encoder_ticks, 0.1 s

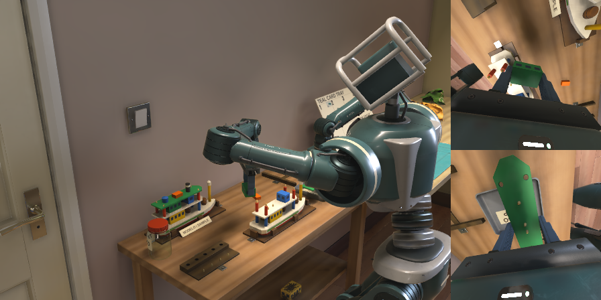R joints 110 51 -123 127 -91 69 -17, 357 -198 71, 1 -1 -100, -100 1 -1, 51. L joints 109 39 -108 110 101 -80 121, 424 146 141, 1 0 -100, 80 -60 0, 52. Torso joints 351. Base. Camera -479 1213 817, 64 -68 -36, -73 -68 -2
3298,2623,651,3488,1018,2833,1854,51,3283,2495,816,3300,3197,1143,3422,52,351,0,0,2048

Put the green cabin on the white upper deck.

3298,2623,651,3488,1019,2833,1854,41,3302,2494,818,3322,3217,1139,3339,42,351,0,0,2048
